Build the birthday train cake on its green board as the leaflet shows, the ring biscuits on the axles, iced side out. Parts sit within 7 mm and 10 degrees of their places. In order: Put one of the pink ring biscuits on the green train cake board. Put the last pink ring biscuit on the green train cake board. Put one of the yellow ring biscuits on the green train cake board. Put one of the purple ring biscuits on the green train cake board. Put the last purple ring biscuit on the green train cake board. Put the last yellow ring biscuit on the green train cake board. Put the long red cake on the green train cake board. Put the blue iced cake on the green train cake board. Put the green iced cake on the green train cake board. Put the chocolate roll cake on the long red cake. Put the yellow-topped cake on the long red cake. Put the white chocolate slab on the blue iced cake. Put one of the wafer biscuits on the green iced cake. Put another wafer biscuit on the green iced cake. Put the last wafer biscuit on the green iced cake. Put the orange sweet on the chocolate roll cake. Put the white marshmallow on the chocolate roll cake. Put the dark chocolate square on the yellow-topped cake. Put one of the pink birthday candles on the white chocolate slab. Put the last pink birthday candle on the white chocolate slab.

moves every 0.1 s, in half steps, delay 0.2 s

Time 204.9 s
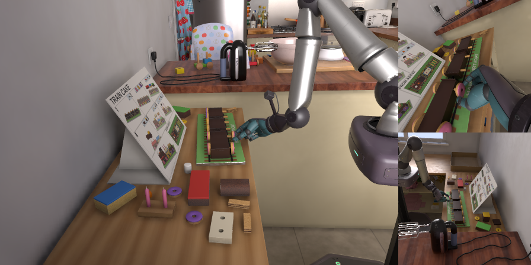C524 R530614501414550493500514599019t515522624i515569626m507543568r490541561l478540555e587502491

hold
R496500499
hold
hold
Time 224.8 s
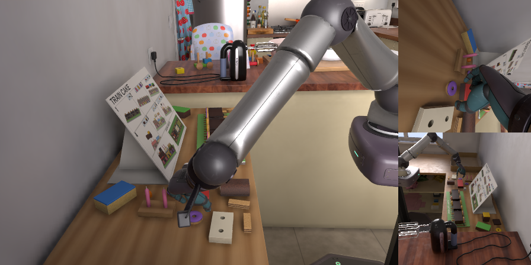C524 R495613400528586542415501553036t515511624i515582625m506544574r490540566l479539559e564512405

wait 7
R502498504
hold
hold
hold
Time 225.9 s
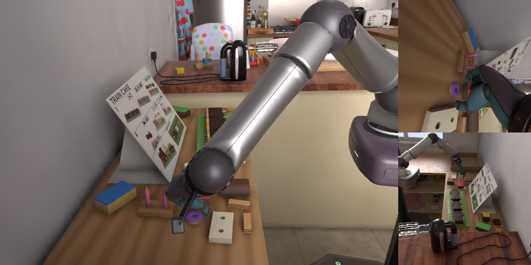C524 R494614399528586542417500556036t515511624i515582625m506544574r490540566l479539559e563514404

R500508503499502502500
R502518504
R502528504
R502530504
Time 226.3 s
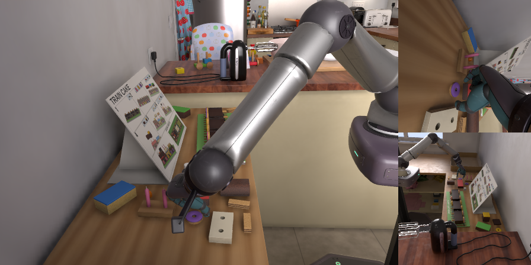C524 R494614400528587541417500556036t515511624i515582625m506544574r490540566l479539559e563514404

R503522502
hold
hold
hold
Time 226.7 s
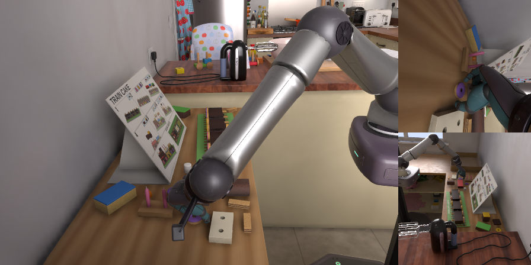C524 R494619400528587541418500557036t515511624i515582625m506544574r490540566l479539559e562516404

R502498501t500506500i500495500
hold
Rt500506500i500495500
Rt500504500i500495500
Rt500503500i500495500
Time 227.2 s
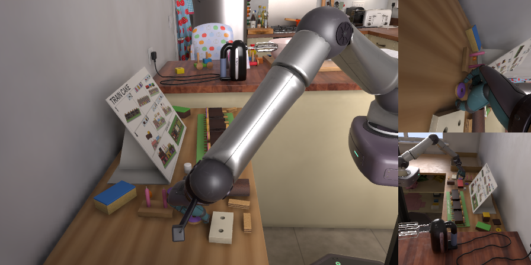C524 R494619400528587541418500557032t515514624i515579625m506544574r490540566l479539559e562517403

Rt500503500i500495500
Rt500504500i500495500
Rt500501500i500498500
Rt500504499i500496499m500500498r500500498l500500499
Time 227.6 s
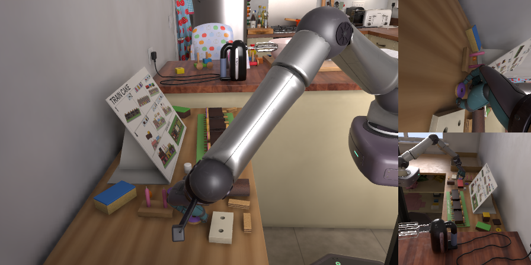C524 R494619400528587541418500557024t515519624i515573626m506544574r490540566l479539559e562517403

Rm500500497r500500497l500500497
Rt500505499i500495499m500500497
Rm500500497r500500497l501500498
R504482508498502503500m500500497r500501498l501501498
R508454520493506507500r500501498e512458528
R512430545483512513500
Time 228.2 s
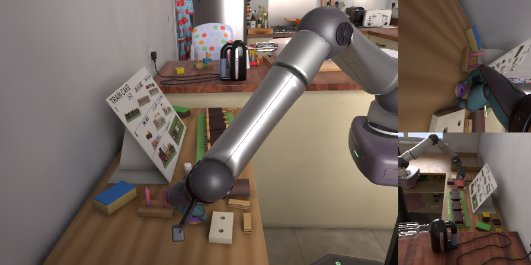C524 R494619400528587541418500557022t515520624i515572625m506544571r490540563l479539557e562517403

R517418576476518517500
R521422604473522517500
R522434624472524519500
R524448635473524517500
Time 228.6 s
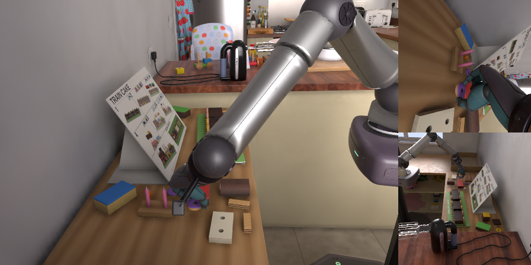C524 R495610405525591533421499561022t515520624i515571625m506544569r490541561l479540555e565506410

R525460641474524519500
R526468642474524519500
R526474642474524519500
R528478643474524519500e548458574
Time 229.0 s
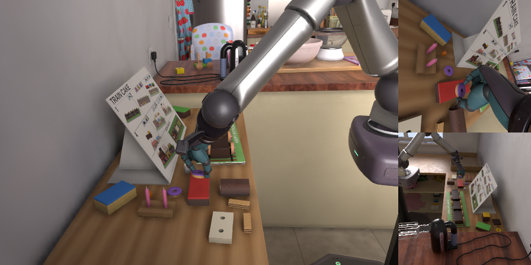C524 R499601426518597515430502571022t515521624i515571625m506544569r490541561l479540555e574492424

R531482643475524521500e547464571
R533484642476524522500
R537486640476524522500
R540488640477524525500
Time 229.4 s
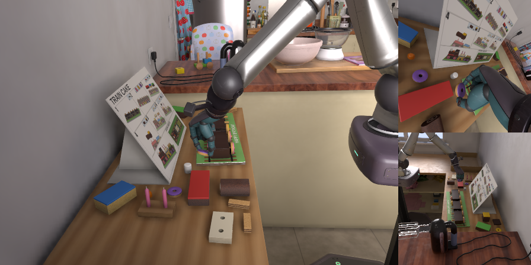C524 R503598448508600499440506579021t515521624i515571625m506544569r490541561l479540555e582484436

R545490640479524526500
R547490640480524528500
R550492637482526529500
R552494636483526530500
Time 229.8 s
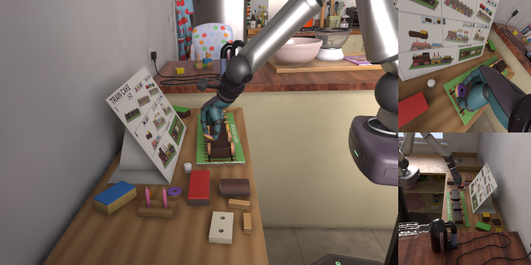C524 R508596471493599486450509586021t515521624i515571625m506544569r490541561l479540555e590480445

R555498633484526533500
R558500632487526535500
R560504632489528536500
R560508629489528536500
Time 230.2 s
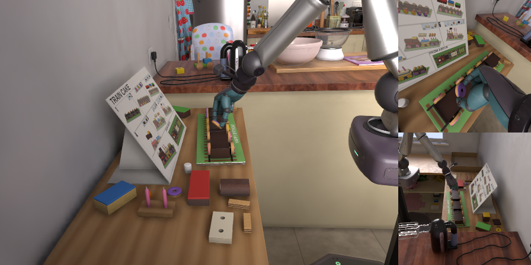C524 R516595493474594478461510592021t515521624i515571625m506544569r490541561l479540555e595479452

R562514626488528538500
R560522622489528539500e480530569
R559530616489528539500e470540572
R554540613492528539500
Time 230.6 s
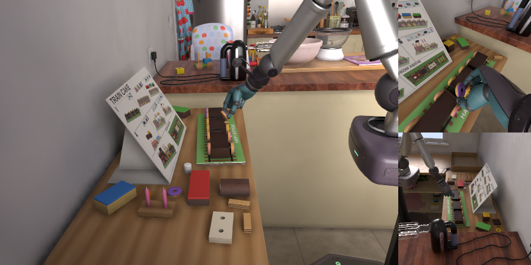C524 R525596514451585478474510596021t515521624i515571625m506544569r490541561l479540555e595480461

R548548608492528539500
R537556603494528540500
R523562595494528540500
R509562580493524537500
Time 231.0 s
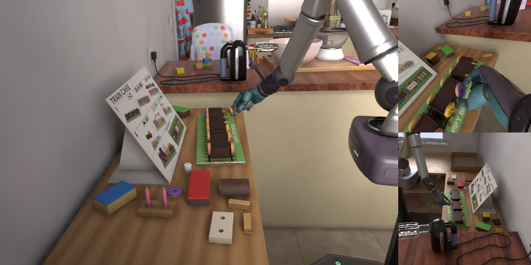C524 R533602533431570483487511599021t515521624i515571625m506544569r490541561l479540555e590488474

R497552559495518531500
R493536537496512522500
R493518517499508512500
hold
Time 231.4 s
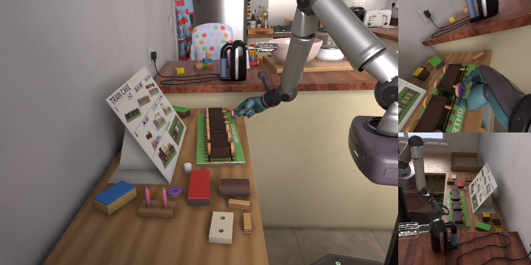C524 R535611548416554491498514599021t515521624i515571625m506544569r490541561l479540555e585502490

hold
hold
R501500498
hold
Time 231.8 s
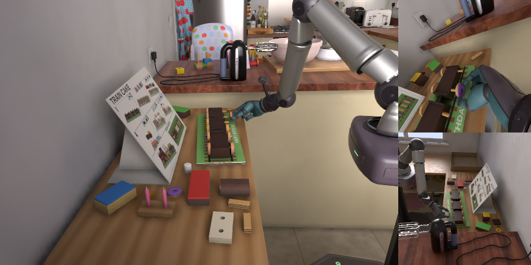C524 R534613551413549494501514599021t515521624i515571625m506544569r490541561l479540555e584506493

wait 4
R501498498
R501498496
hold
hold
hold
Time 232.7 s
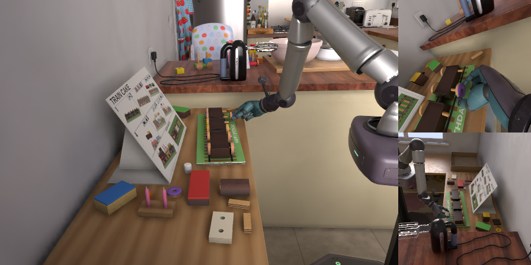C524 R534614550413550494501514599021t515521624i515571625m506544569r490541561l479540555e584506493

hold
R496498499
R490500497500502503500
R485500497
R482500497
R481498499
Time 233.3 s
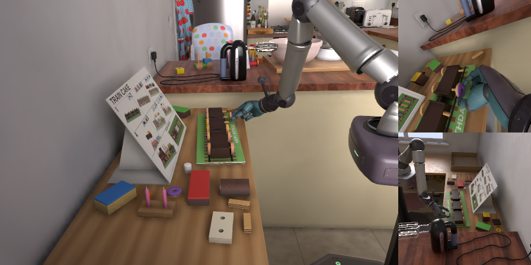C524 R533614550413549494501514599021t515521624i515571625m506544569r490541561l479540555e583506492

R481496499500500500500
R481498499
R484498498
R490498497
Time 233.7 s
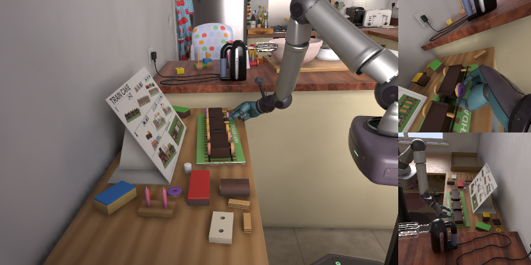C524 R530614550413549495502514599021t515521624i515571625m506544569r490541561l479540555e582507492

R494498498
hold
hold
hold
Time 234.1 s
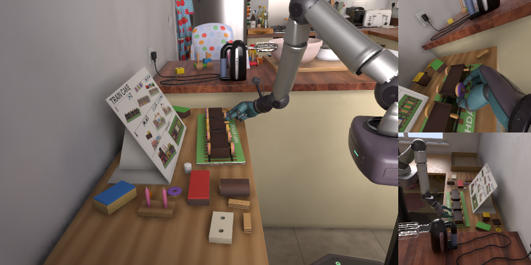C524 R527614550413549494502514599021t515521624i515571625m506544569r490541561l479540555e581507491

hold
hold
Rt500502500i500498500
Rt500501500i500500501
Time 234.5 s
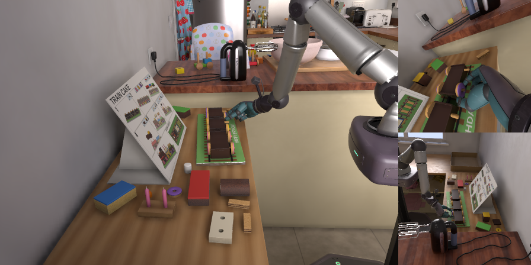C524 R527614550413549494502514599021t515521624i515571625m506544569r490541561l479540555e581507491

Rt500498500i500502500
Rt500495500i500504500
Rt500495500i500504499
Rt500497500i500504500m500500501r500500501l500500501
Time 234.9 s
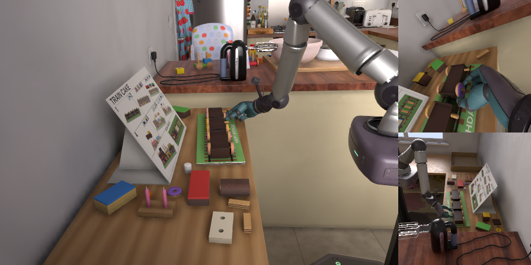C524 R527614550413549494502514599022t515521624i515572626m506544569r490541561l479540555e581507491

Ri500503500m500500503r500500502l500500502
Rt500499500m500500504r500499503l500499503
R510494497t500495500i500505500m500500504r500499503
R530484497501498498500r500500502l500499502
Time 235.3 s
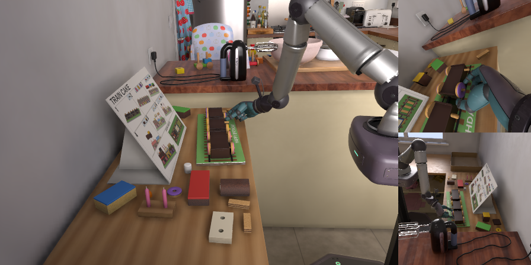C524 R527614550413549495502514599029t515516624i515577625m506543570r490541562l479540556e581507491

R542468486503496490500r500500502e519462477
R536450467506490477500m500500501l500500501
R514438443507486466500i500501500
R488436425509480460500
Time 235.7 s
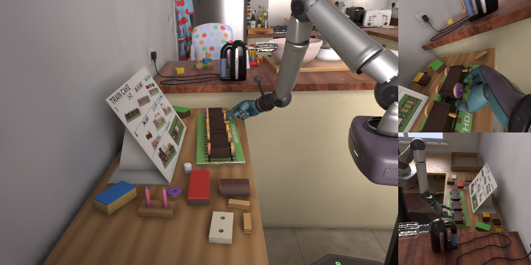C524 R531612550414550494501513599035t515512624i515581625m506543574r490540565l479539559e583504491

R467440412510478458500
R450450405509476460500
R439462400508476461500
R432472399508476461500
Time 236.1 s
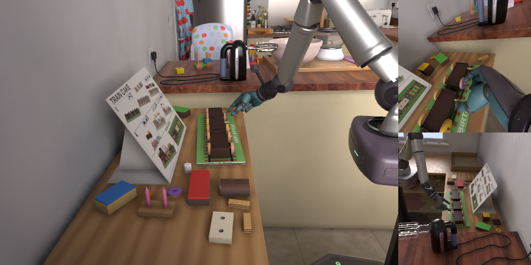C524 R531603539427567489494509599036t515511624i515582625m506543574r490540566l478539559e587491476

R427480399508476461500
R424488396508476461500
R425494392509476460500
R426496388511476461500
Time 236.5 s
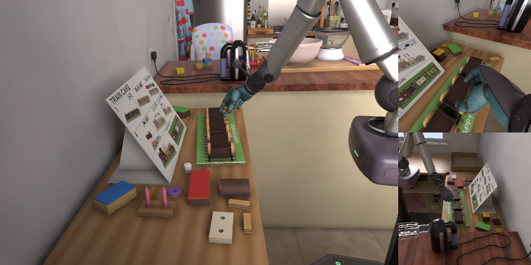C524 R520598522445582484482507598036t515511624i515582625m506543574r490540566l478539559e588485462

R428500381512478462500e473506441
R431502377512478462500e469510443
R435504375515480462500e466516444
R440506371517480463500e462522440
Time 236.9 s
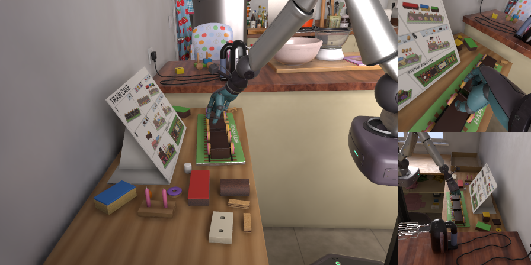C524 R510598507465592482472508596036t515511624i515582625m506543574r490540566l478539559e584484451

R442510368520480462500e457528440
R446512365520480465500e456534439
R450514363523480465500e454540437
R458516364523480468500
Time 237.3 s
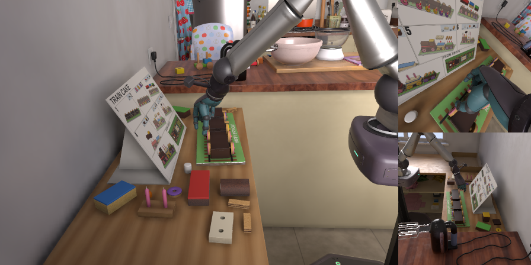C524 R498599483490599489462507592036t515511624i515582625m506543574r490540566l478539559e578487442

R463516360523480468500
R470516360523480468500
R474518358525480469500
R478520359526480467500
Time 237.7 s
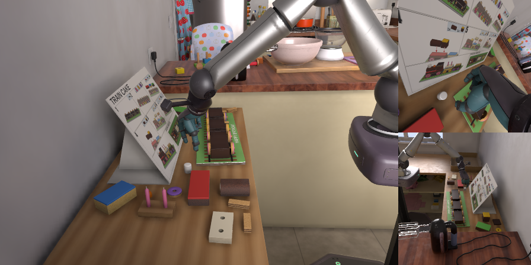C524 R490602461511599502452503588036t515511624i515582625m506543574r490540566l478539559e570494431

R477526368527480470500
R471536386525480471500
R467544412522482476500
R466546444517486480500
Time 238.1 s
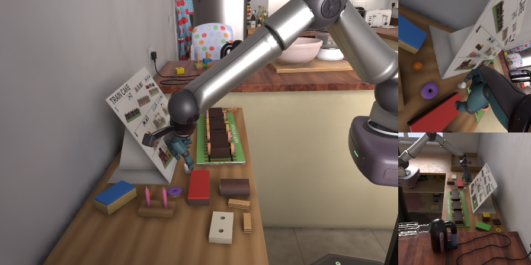C524 R486605439528594518443501582036t515511624i515582625m506543574r490540566l478539559e563505418

R471540472512490487500
hold
R494510498
hold
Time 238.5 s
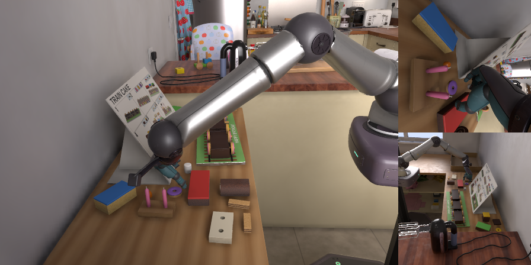C524 R481612427537587531436500577036t515511624i515582625m506543574r490540566l478539559e556521410

hold
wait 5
R502498504
hold
hold
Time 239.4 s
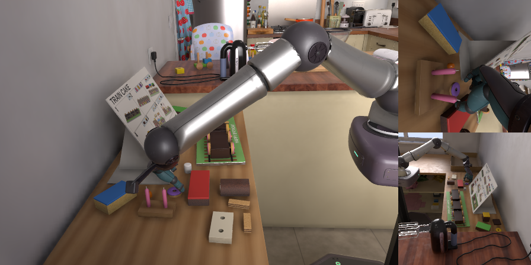C524 R480614427538587533435500576036t515511624i515582625m506543574r490540566l478539559e555523410

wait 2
R502508504
R504516505497498500500
R504526505
R503528502
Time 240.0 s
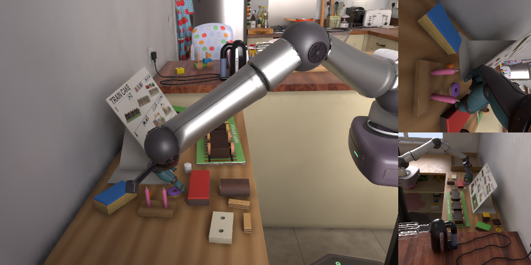C524 R480614427538587533435500576036t515511624i515582625m506543574r490540566l478539559e555523410

R503522502500500500500
R502512501
hold
hold
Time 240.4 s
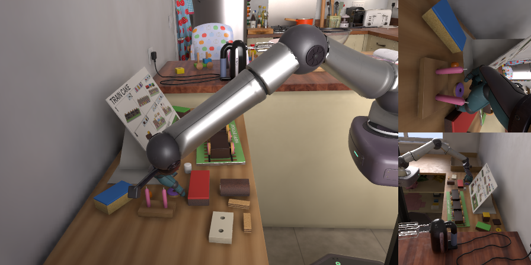C524 R480618428538587532434500575036t515511624i515582625m506543574r490540566l478539559e554525410

hold
Rt500505500i500495500
hold
Rt500505500i500495500
Rt500504500i500495500
